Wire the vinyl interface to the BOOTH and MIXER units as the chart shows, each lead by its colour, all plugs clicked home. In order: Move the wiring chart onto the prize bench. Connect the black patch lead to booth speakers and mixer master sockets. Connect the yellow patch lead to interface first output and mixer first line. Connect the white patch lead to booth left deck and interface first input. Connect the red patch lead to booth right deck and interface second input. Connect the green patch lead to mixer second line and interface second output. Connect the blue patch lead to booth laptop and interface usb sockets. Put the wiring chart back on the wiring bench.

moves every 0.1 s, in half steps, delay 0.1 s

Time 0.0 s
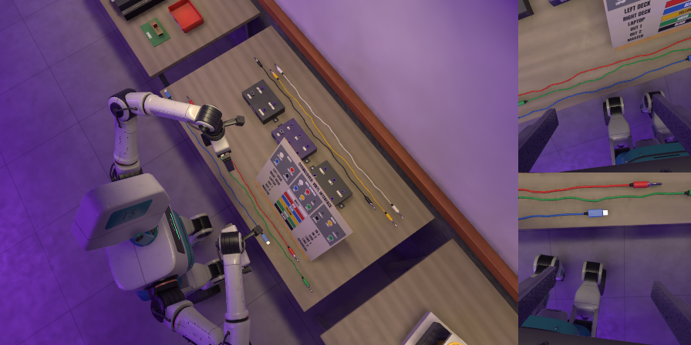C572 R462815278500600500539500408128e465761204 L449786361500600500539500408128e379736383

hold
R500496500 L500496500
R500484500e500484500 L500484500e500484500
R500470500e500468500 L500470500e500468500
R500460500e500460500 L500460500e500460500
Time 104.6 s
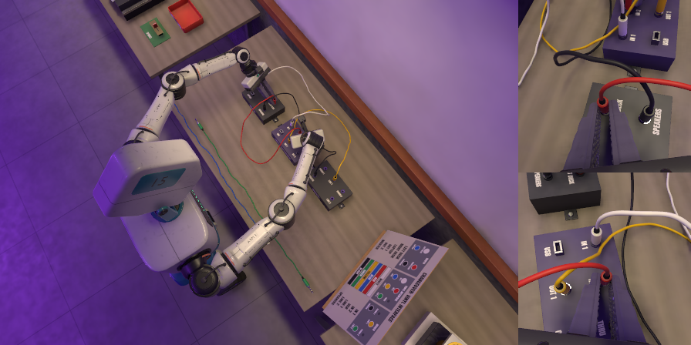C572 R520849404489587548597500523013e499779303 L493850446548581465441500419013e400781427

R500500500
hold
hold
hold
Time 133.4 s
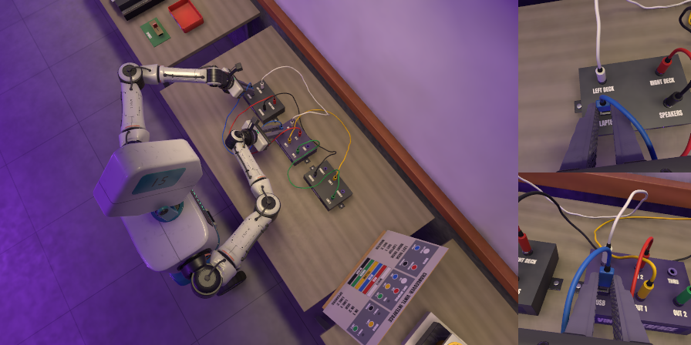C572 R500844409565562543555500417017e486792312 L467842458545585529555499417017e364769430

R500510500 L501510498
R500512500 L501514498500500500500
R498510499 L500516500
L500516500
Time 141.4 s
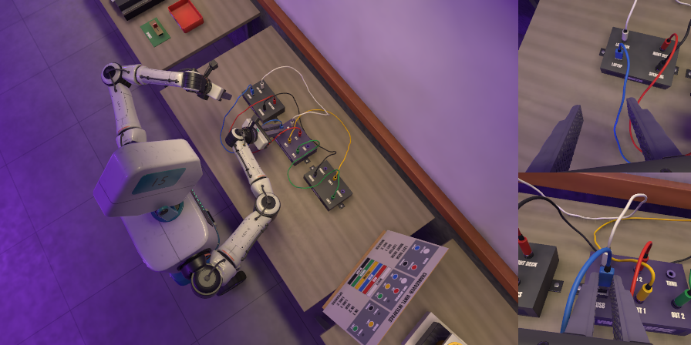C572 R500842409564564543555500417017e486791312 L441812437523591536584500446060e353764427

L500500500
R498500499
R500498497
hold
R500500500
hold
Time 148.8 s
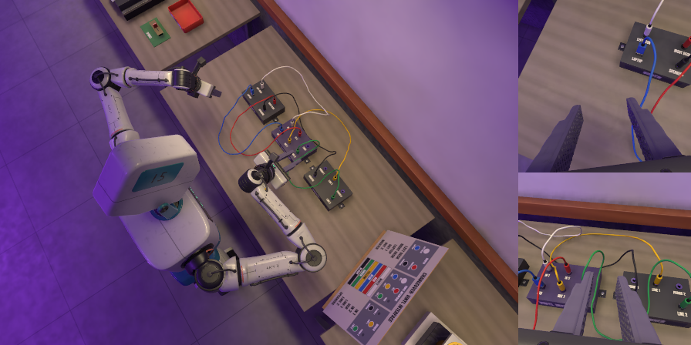C572 R514804360556564553560513421031e520779270 L430812439520591537588500453060e343764423

R555476413505498507500e501492362
R555476413506498505500
R553474412505496504500
R553476412505496504500
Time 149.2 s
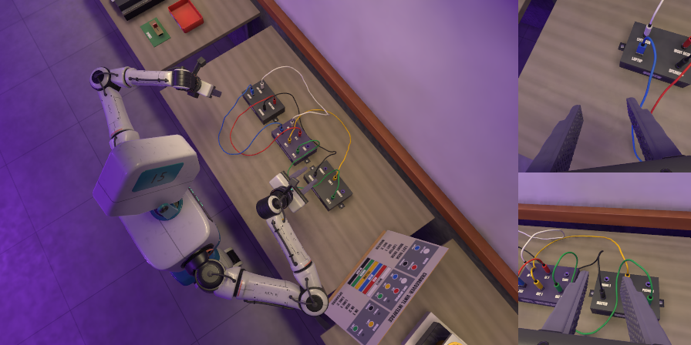C572 R526798340552564557561519423055e521778240 L430812439520591537588500453060e343764423

R554478414506498505500
R555480413505498507500
R555480413505496507500
R553480412506496505500
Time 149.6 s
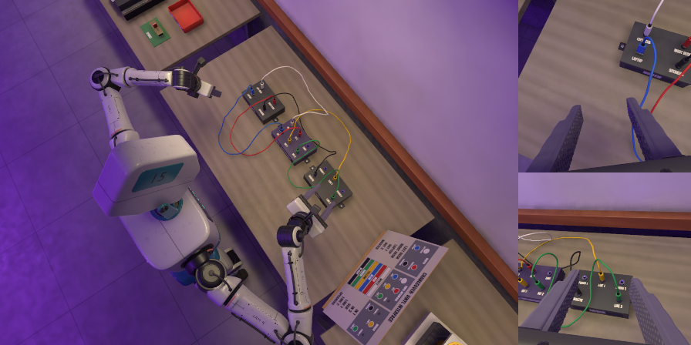C572 R538793321547564561563524426068e508774211 L430812439520591537588500453060e343764423

R555482410506496505500
R555482410506496505500
R555484413506498505500
R555486413506498505500e452490467
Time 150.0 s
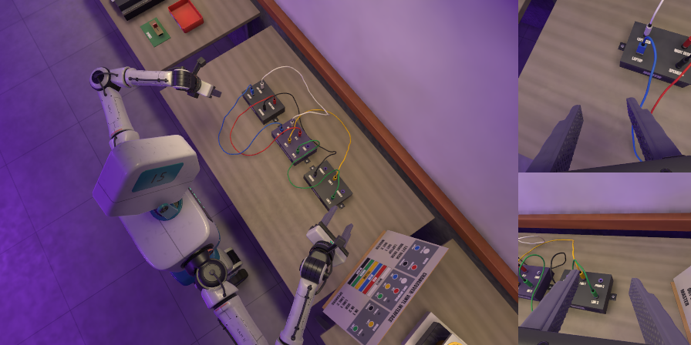C572 R550788301543562566564531429068e491767193 L430812439520591537588500453060e343764423

R555488410505496504500e463494479
R555490410505496504500e473496485
R553494412505496507500
R553494412505496507500
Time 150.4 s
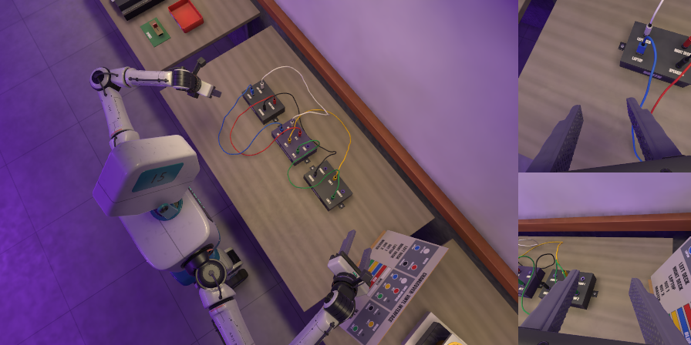C572 R562786280538561570564537433068e481765187 L430812439520591537588500453060e343764423

R553496412506496505500
R555496413506496505500
R556500411505498504500
R556502411505498504500
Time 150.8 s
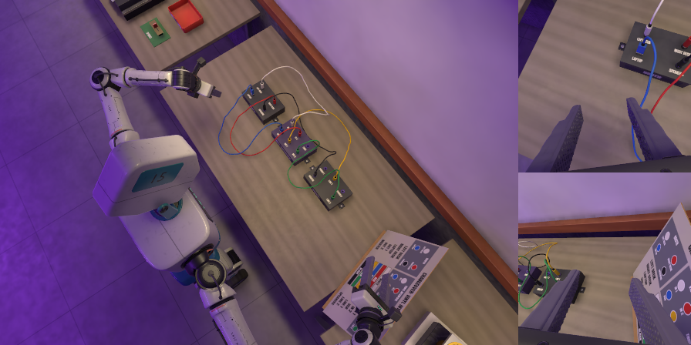C572 R575785261533558574565543437068e483766188 L430812439520591537588500453060e343764423

R552506413503498505500
R551508418503498505500
R545512428503498503500
R537516437502500504500
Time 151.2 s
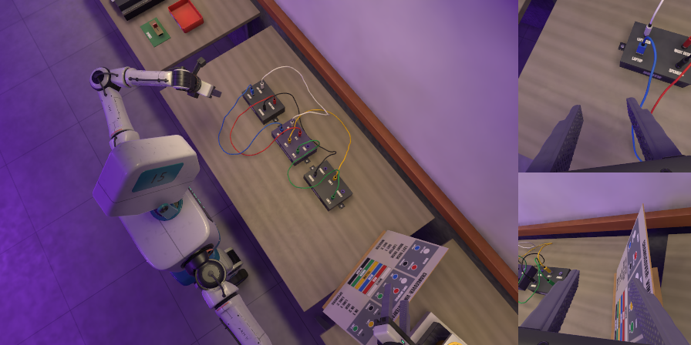C572 R586786242529556577565548441068e493768194 L430812439520591537588500453060e343764423

R530516449500500503500
R522516464
R513512482499500502500
hold
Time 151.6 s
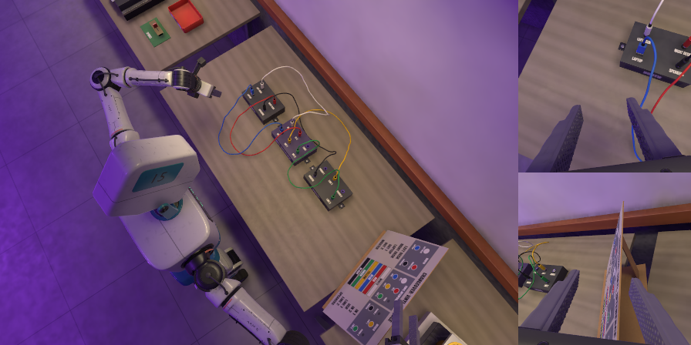C572 R591789232527555579565550443068e504769205 L430812439520591537588500453060e343764423

hold
hold
R502518501
R499538504499502502500
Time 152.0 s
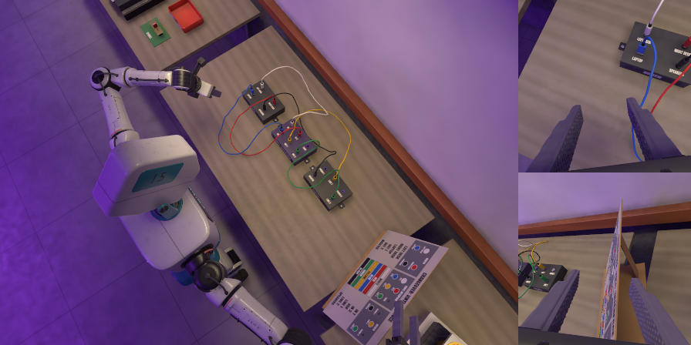C572 R592790232527556578565550442068e506768207 L430812439520591537588500453060e343764423

R499546507
R497548510
R495546512
R495542509
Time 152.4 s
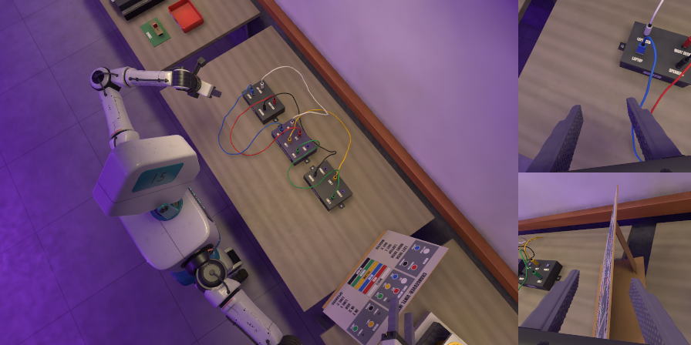C572 R591800234527556578564550441068e502772202 L430812439520591537588500453060e343764423

R496534507
R498526506
R500514503
R500504500
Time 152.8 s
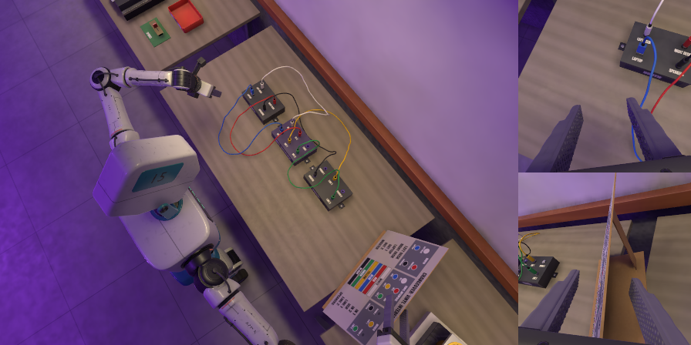C572 R590807235527556578564550441068e499772200 L430812439520591537588500453060e343764423

hold
R500500500500500500460
R500500500500500500460
R500500500500500500460
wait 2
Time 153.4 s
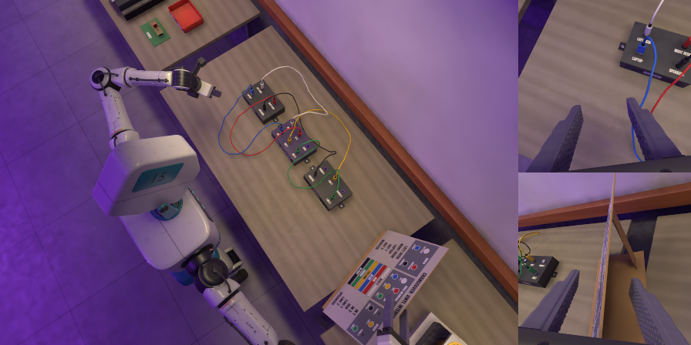C572 R591807235527556578564550441060e499773200 L430812439520591537588500453060e343764423

R500500500500500500460
R500500500500500500472
hold
hold
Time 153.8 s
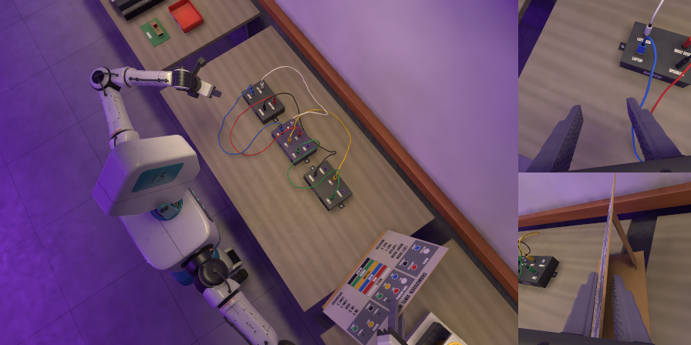C572 R591807235527556578564550442009e499773200 L430812439520591537588500453060e343764423

hold
hold
hold
R495484503
R483466504498498499500
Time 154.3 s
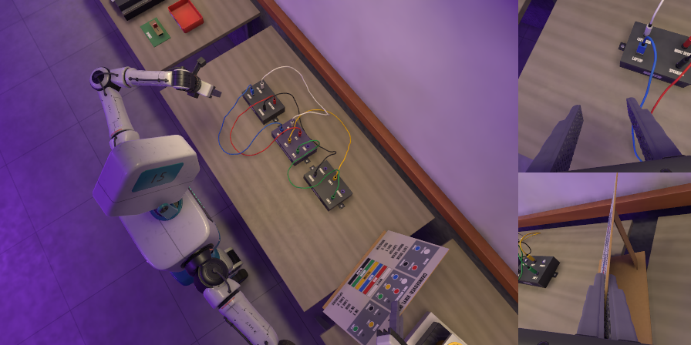C572 R590807235527556578564550442003e499773200 L430812439520591537588500453060e343764423

R461456503501490498500
R439460501503484500500
R420474496503478500500
R407488492502472501500e458480470
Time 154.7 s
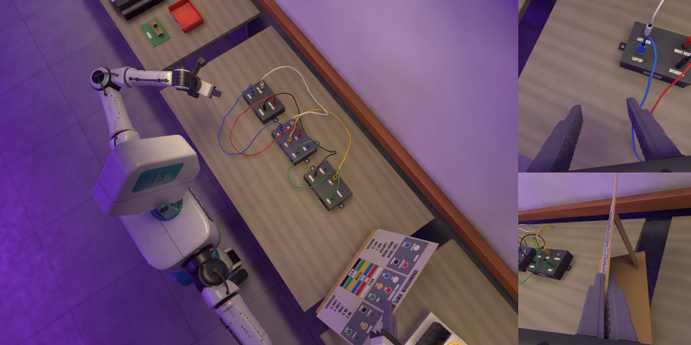C572 R580799236521557580569549447003e493769195 L430812439520591537588500453060e343764423

R400496494502470501500e458484472
R402500501502470501500
R409502509502468501500
R415502517502468501500
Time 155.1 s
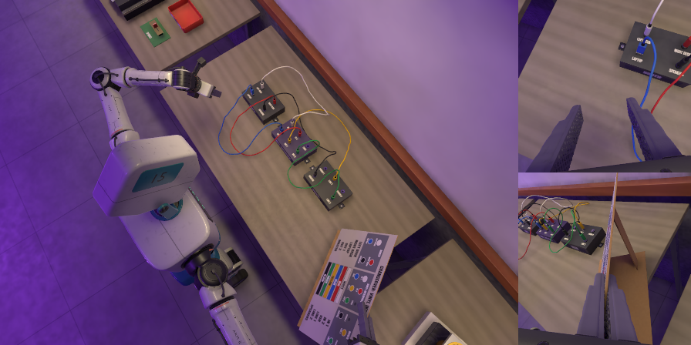C572 R559799235502557582579549464003e483764188 L430812439520591537588500453060e343764423

R424502525502468501500
R430500533502468501500
R437498541502468501500
R440498546502470501500
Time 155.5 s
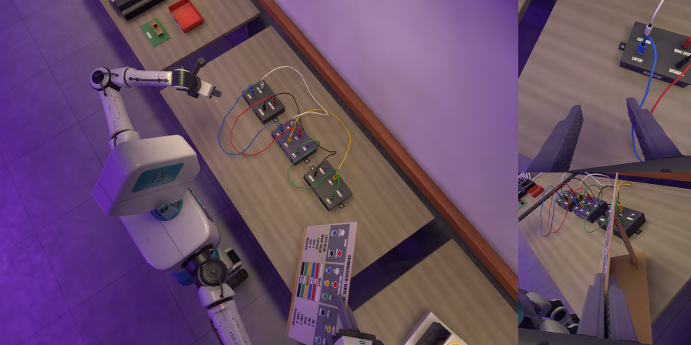C572 R542799242482557580585550484003e479762186 L430812439520591537588500453060e343764423

R443498552502468501500
R446498554502468501500
R446498561502470501500
R445498569502470501500
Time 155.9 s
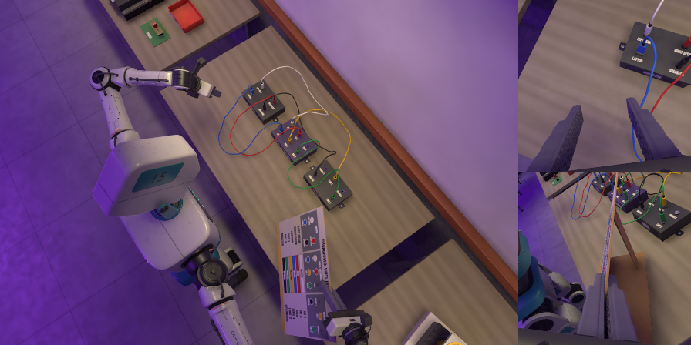C572 R530799253463557573586550505003e481763187 L430812439520591537588500453060e343764423

R444496573502470501500
R447496576503472503500
R451496579503476503500
R453496581502478501500
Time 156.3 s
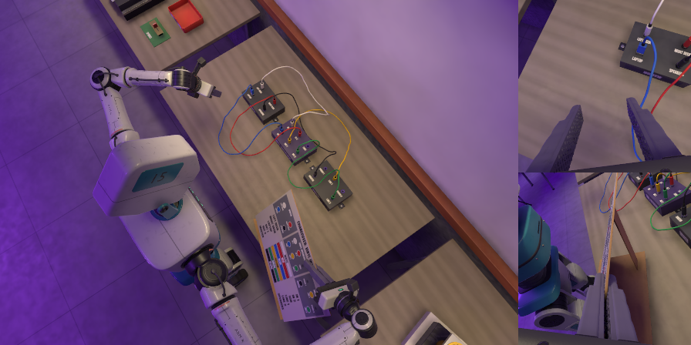C572 R519799268449557564584550522003e487765190 L430812439520591537588500453060e343764423

R455496582502480501500
R459496580502482501500
R464500577502484501500
R466508571502486501500
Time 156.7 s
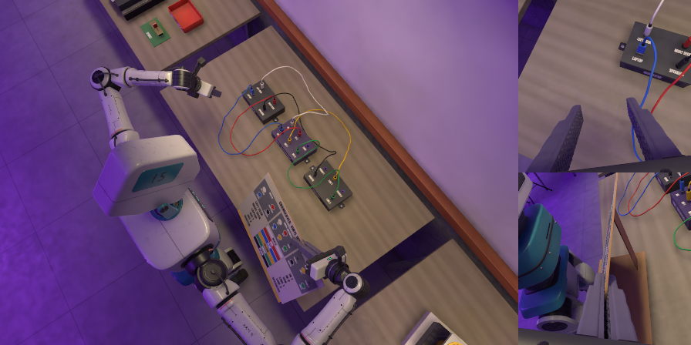C572 R509799286439557555579550536003e496770197 L430812439520591537588500453060e343764423

R468514562503488503500
R475520552500490503500
R481524539500492503500
R486526530e513506516
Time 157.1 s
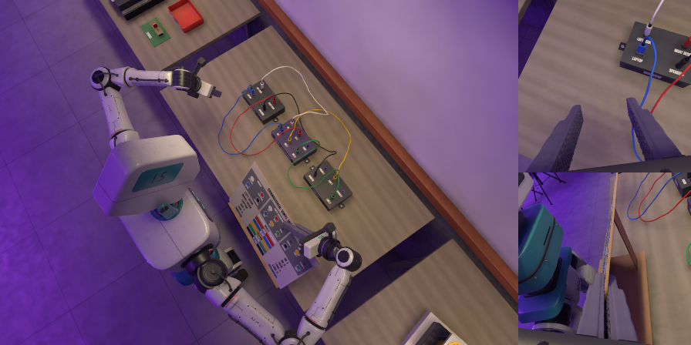C572 R502802300434557549575550544003e505775206 L430812439520591537588500453060e343764423

R490526518502498501500
R497520510
R512512513
R529506519
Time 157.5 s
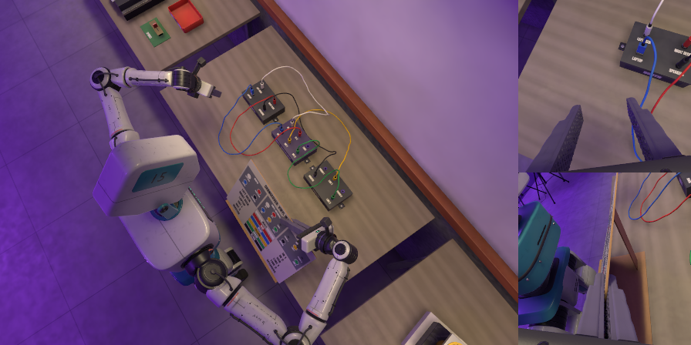C572 R500807305432556548573550546003e507777209 L430812439520591537588500453060e343764423

R541508526
R550508531
R553508534
R554508535
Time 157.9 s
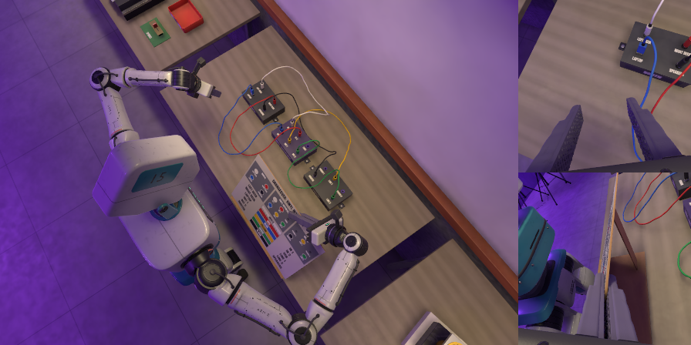C572 R508807311430555546572552546003e512780217 L430812439520591537588500453060e343764423

R555508534
R555508534
R551508533
R548508530e515494544
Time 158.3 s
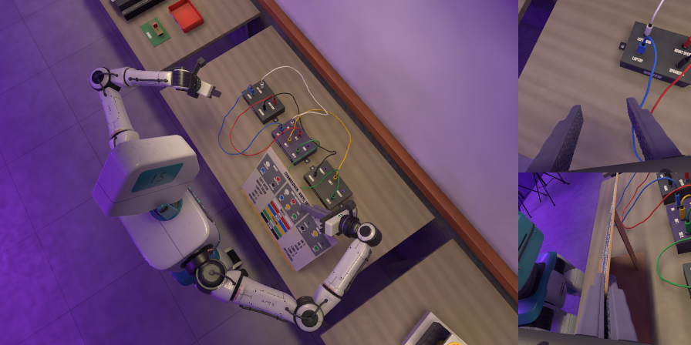C572 R519807318431555547572552546003e517782229 L430812439520591537588500453060e343764423

R543508526
R539508525
R533508520
R527508515
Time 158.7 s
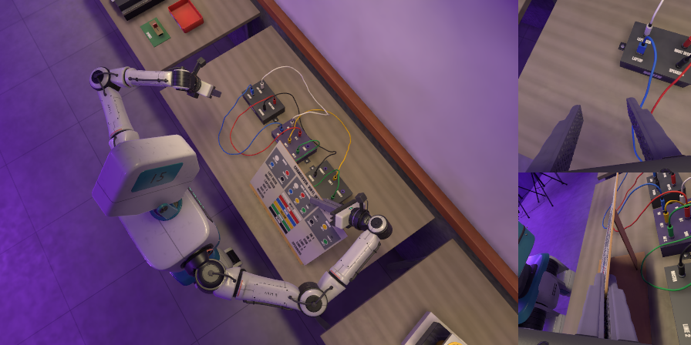C572 R527807323431555547572552546003e520781239 L430812439520591537588500453060e343764423

R516508509
hold
hold
R502500501500500500500
hold
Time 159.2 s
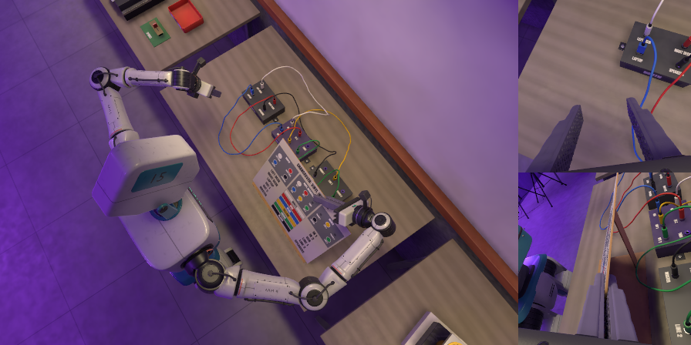C572 R529807325431555547572552546003e521780243 L430812439520591537588500453060e343764423

hold
hold
R500498500
hold
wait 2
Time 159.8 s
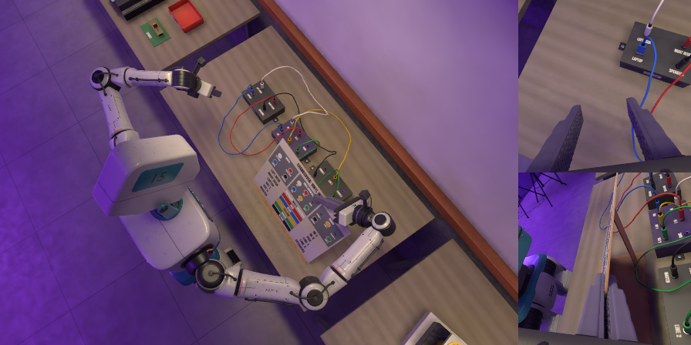C572 R529807325431555547572551546003e521780243 L430812439520591537588500453060e343764423

R500498500500500500540
R500500500500500500540
R500500500500500500540
R500500500499500502540
R500500500499500502540
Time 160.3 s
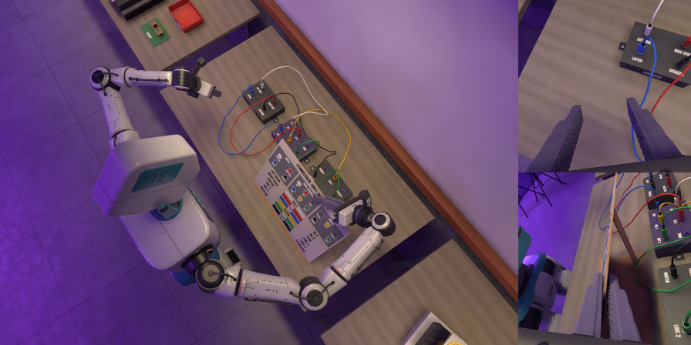C572 R529807325431555547573551546018e521780243 L430812439520591537588500453060e343764423

R500502500500500500540
hold
hold
hold
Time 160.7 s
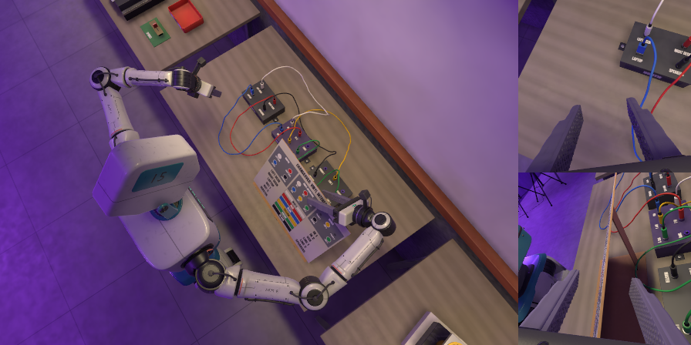C572 R529807325431555547572551546069e521780243 L430812439520591537588500453060e343764423

hold
R504480498501502498500
R511458496501502496500
R511436496
R510422498
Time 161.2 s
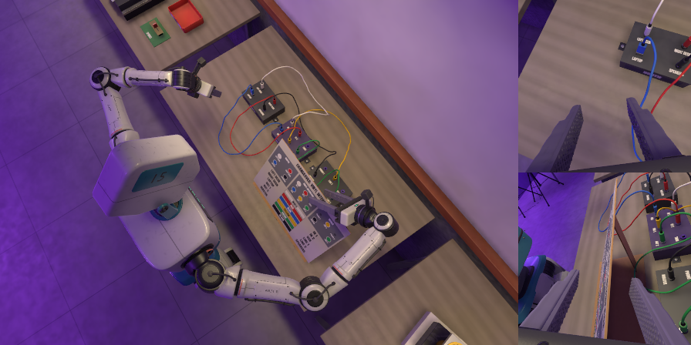C572 R531801324433556548574550545069e521778243 L430812439520591537588500453060e343764423

R508420499
R507424498501500498500
R503432500e501462514
R501440498
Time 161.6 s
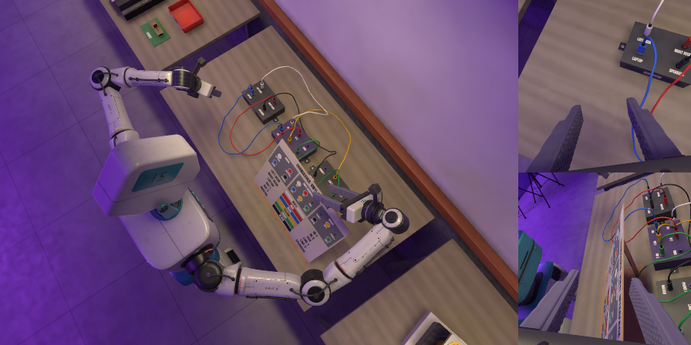C572 R533783324433557548574549546069e522771248 L430812440520591537588500453060e343764423

R501452498
R500462500
R500478500
R500494500
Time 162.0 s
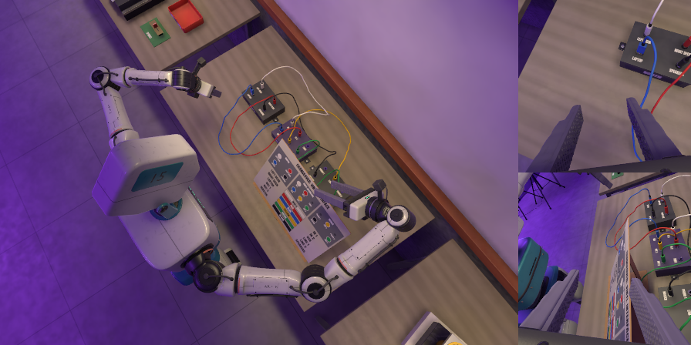C572 R533773324433557548574549546069e522765250 L430812439520591537588500453060e343763423

hold
hold
hold
hold
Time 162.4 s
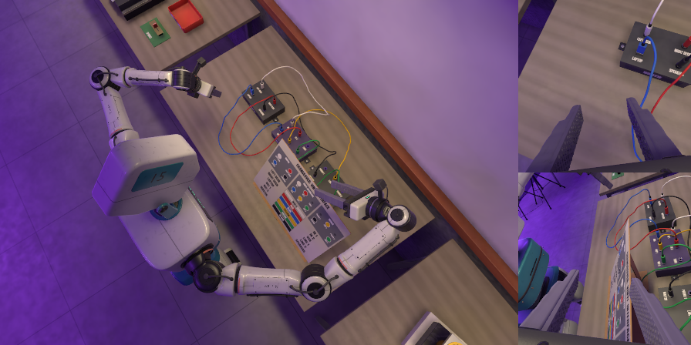C572 R533773324433557548574549546069e522764251 L430812439520591537588500453060e343763423

hold
hold
hold
hold
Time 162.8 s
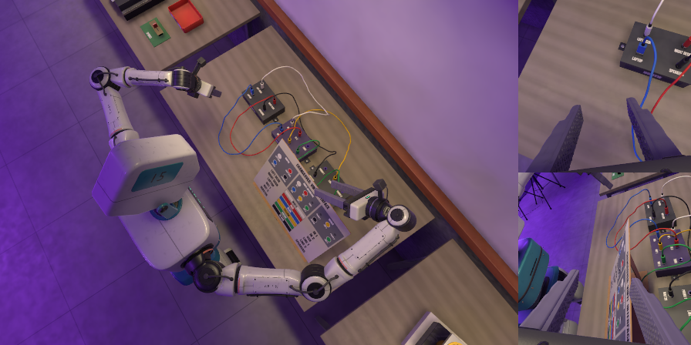C572 R533773324433557548574549546069e522764251 L430812439520591537588500453060e343763423

done
